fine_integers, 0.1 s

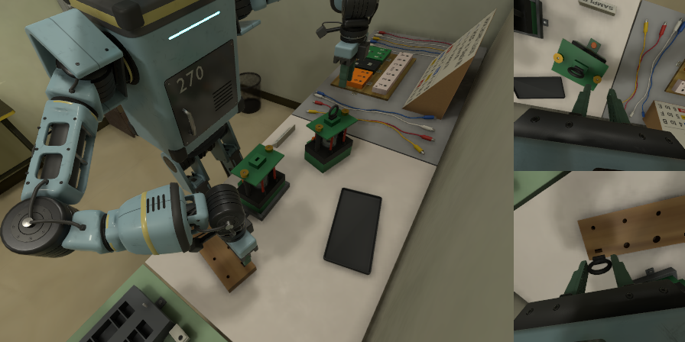R 393 -280 89, 0 0 -100, -98 21 0, 41. L 389 270 282, 0 0 -100, -1 100 0, 30. Base. Camera 652 -450 731, -45 48 -75, 80 60 -10
39272,-28043,8931,-19687,24447,27,4125,38883,27020,28208,-142,31406,53,3018,0,0,0

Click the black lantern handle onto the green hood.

38766,-26656,13231,-21042,23292,30,3167,38882,27035,28195,-143,31407,50,3018,2,1,0
